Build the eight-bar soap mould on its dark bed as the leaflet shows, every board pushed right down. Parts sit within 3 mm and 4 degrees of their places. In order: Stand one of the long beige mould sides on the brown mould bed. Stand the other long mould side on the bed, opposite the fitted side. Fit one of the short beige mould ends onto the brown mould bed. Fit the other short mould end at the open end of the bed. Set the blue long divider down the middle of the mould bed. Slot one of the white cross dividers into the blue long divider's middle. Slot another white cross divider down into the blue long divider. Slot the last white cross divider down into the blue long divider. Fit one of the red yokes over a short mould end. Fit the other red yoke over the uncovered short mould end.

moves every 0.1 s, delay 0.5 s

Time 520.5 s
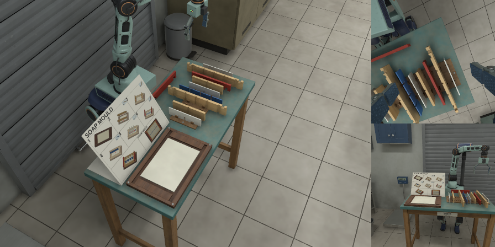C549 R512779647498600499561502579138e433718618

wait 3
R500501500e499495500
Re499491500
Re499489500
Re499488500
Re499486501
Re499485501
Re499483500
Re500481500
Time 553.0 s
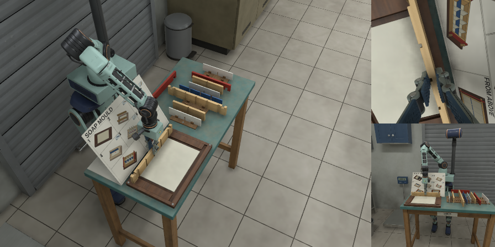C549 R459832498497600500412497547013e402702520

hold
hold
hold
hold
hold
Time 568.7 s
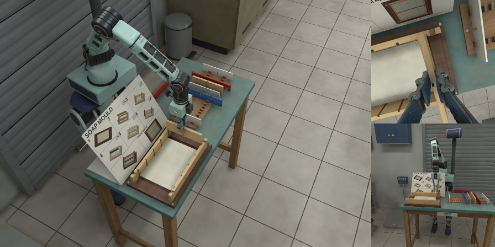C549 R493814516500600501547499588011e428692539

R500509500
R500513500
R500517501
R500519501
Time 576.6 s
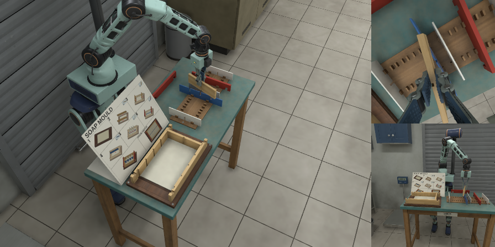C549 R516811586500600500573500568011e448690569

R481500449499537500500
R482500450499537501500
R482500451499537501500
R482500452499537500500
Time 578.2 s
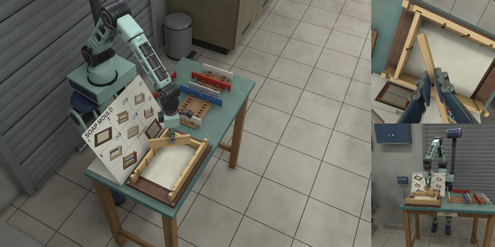C549 R481811496501600501510501401011e435690548

R488505471499507500500
R494505482
R497503492499500500500
hold
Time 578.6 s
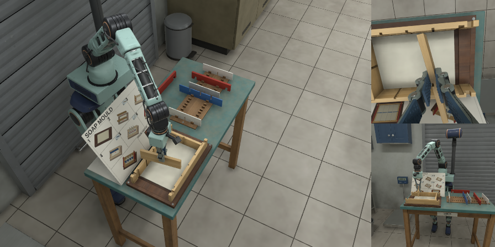C549 R472811471501600500464501407011e436698537

hold
hold
R502501499499500499500
R504502499498500499500
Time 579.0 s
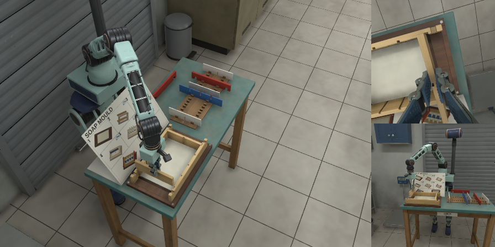C549 R466813457501600500453500412011e436705529

R503502500
hold
R500502500
R500503500
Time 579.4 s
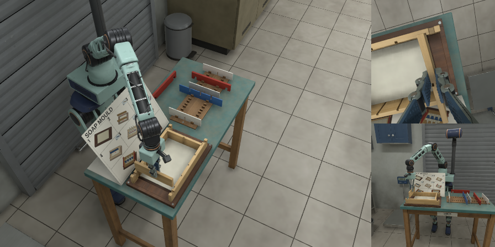C549 R466813457500600499453499412011e437705529

R500504500
R500505500e497501496
R500509500e497503495
R499514500e501505496
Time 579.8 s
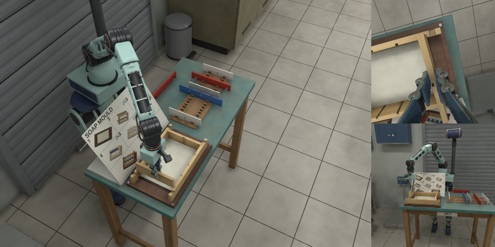C549 R467814457501600497453498412011e437704530

R500518500
R500518500
R500516500
R500513500
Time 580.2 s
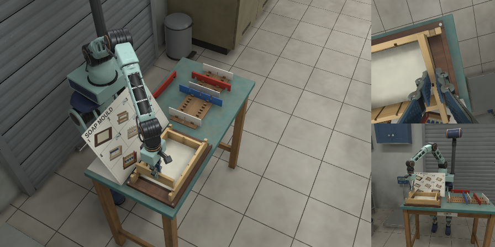C549 R467816457501600497453498412011e437705529

R500510500
R500508500
R500508500
R500508500500500499500
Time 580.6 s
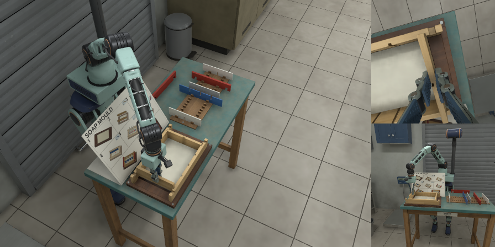C549 R467823457501600498453498412011e438708527

R500505500
hold
hold
hold
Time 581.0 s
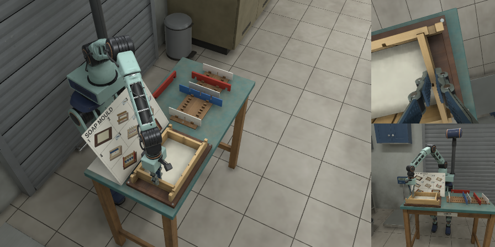C549 R467828457501600497453498412011e439710525

R500501500500500500513
hold
hold
hold
hold
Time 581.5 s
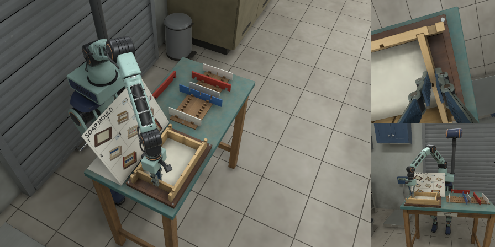C549 R467830457502600498453499412011e439711525

hold
R500488500500500500494
R501475501
R502463506
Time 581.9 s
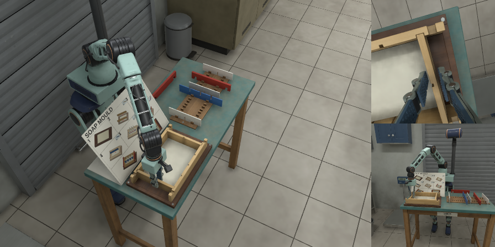C549 R467830457501600498453499412024e439712524

R505459514500499500500
R512467531500491500500
R518481548500481501500
R521492555500474501500
R521497555501470500500e494482522
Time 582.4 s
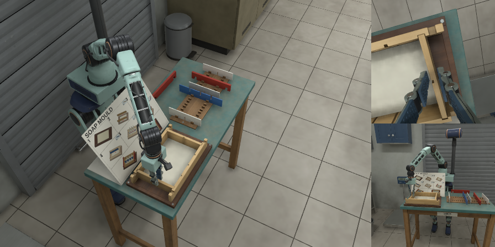C549 R467825457502600497453499412018e438709526

R519500553501467500500e493486518
R519500552501464501500e495488517
R519499551501463501500
R519500550501462500500
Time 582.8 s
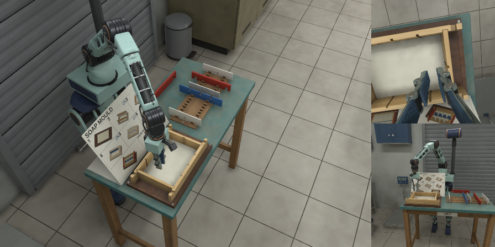C549 R472811470502600497466498406018e436697538

R518500548501462500500
R517499547501462500500
R517500547501461500500
R517500546501460500500
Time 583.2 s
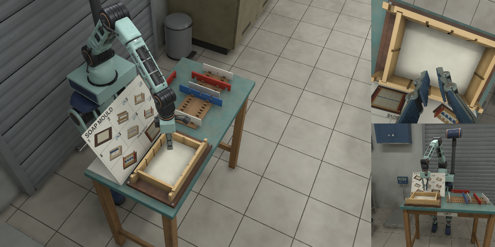C549 R481811494502600498516498401018e434690548

R518499546501461500500
R517499547500461500500
R517500547500461500500
R518500548500461500500
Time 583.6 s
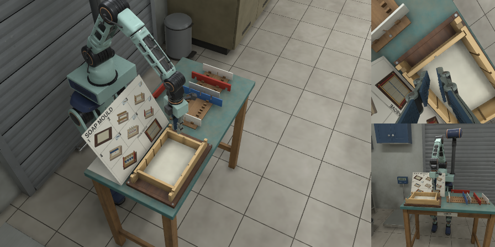C549 R489811516502600500568499427018e433686554

R518500548501462500500
R518500549501462500500e510504502
R518502550500463500500e513506503
R519504553500465499500
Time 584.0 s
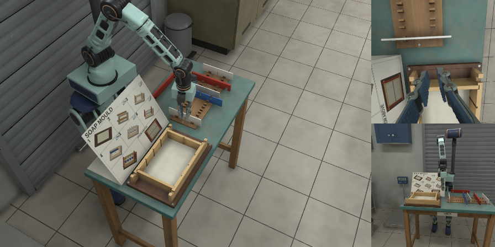C549 R497811536501600500598499480018e434685559

R519509554501467499500
R519512553501470499500
R517518546500476500500
R513521537500483500500
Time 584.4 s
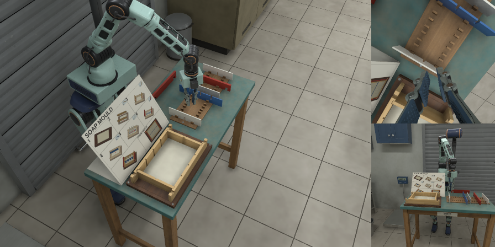C549 R505811557500600501592500539018e439686561

R508520523501491499500
R504517511
R501509503
R500503501
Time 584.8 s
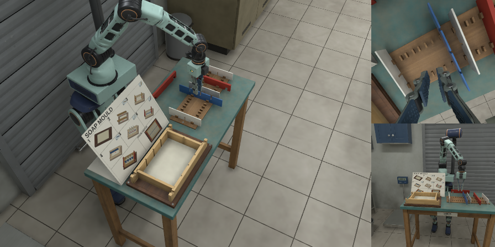C549 R514815580500600500561500579018e448691565

hold
hold
R500506499499500500500
R499513499
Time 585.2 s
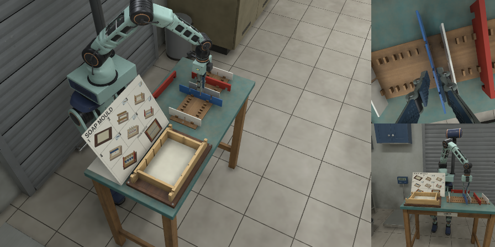C549 R519823592500600500547500588018e457697568

R498516500e508509498
R498516500
R499513500
R500509500
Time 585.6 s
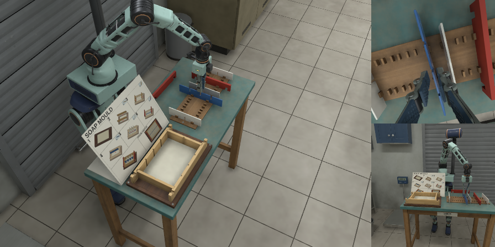C549 R519824592500600500547500588018e457697568

R500505500
R500503500
hold
hold
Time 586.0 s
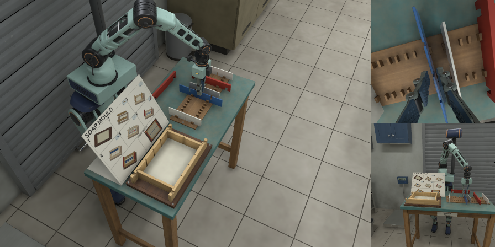C549 R518830592500600499547501588018e460701568

R500499501500500501482
hold
R500500500500500500500
hold
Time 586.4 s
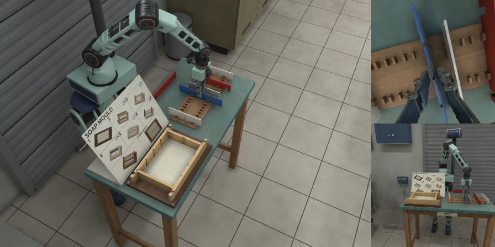C549 R518833592500600499547501588018e461702568

hold
hold
hold
hold
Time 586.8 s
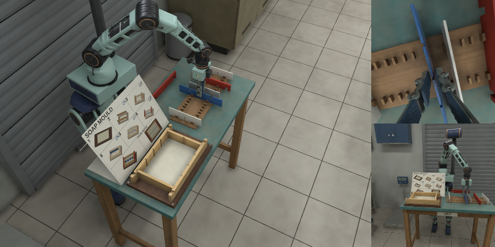C549 R518833592499600499547501588008e462702568

R500489500
R499476498500501500500
R496466487500503500500
R492462474500506500500
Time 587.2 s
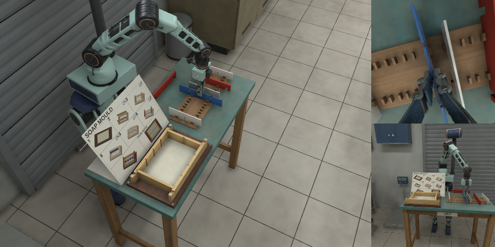C549 R518833592499600500547501588004e462702568

R487467461500513500500
R483475450500519501500
R482484444500523501500
R481492443500525501500
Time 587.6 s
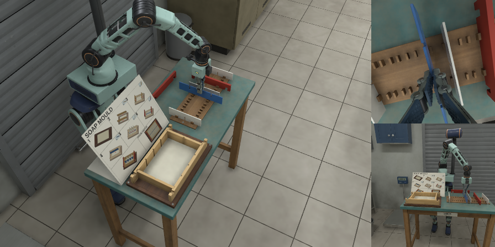C549 R518826591500600499548501588004e459699568

R481497443500527501500
R481499444500528500500e485496485
R481500443500530500500
R481500443500530500500
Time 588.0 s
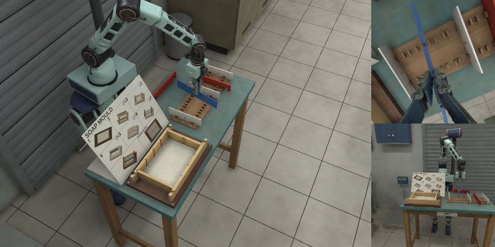C549 R511813572500600500567500574004e445690564

R481500444499529500500
R481500444499529501500
R480501443500529501500
R481501443500527500500
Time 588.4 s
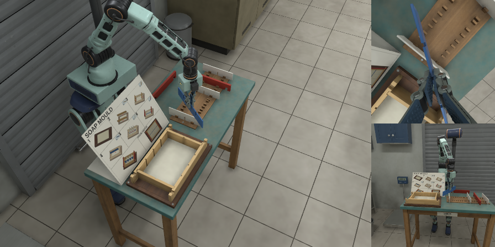C549 R502811547500600501592500540004e437686558

R480501443499524500500
R480502443499522500500
R482503448499518500500e495511479
R485504456499512500500
